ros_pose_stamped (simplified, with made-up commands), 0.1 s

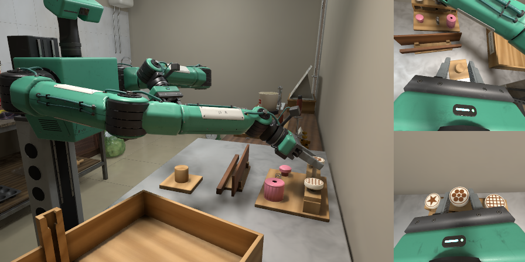R 936 -71 911, 85 7 -53, 8 -100 0, 45. L 514 -67 1016, 66 -33 -68, -37 -92 8, 45. Base. Camera 814 -876 1206, -28 92 -26, 96 29 0
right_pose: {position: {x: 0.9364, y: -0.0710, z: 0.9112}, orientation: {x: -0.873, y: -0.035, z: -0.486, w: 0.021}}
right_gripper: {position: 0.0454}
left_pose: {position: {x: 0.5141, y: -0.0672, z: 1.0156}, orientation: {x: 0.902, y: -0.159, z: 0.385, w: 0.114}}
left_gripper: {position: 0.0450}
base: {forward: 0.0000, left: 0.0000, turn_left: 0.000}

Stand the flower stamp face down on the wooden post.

right_pose: {position: {x: 0.9289, y: -0.0713, z: 0.9500}, orientation: {x: -0.876, y: -0.020, z: -0.480, w: 0.029}}
right_gripper: {position: 0.0410}
left_pose: {position: {x: 0.5222, y: -0.0607, z: 1.0190}, orientation: {x: 0.911, y: -0.097, z: 0.372, w: 0.149}}
left_gripper: {position: 0.0373}
base: {forward: 0.0000, left: -0.0001, turn_left: 0.000}
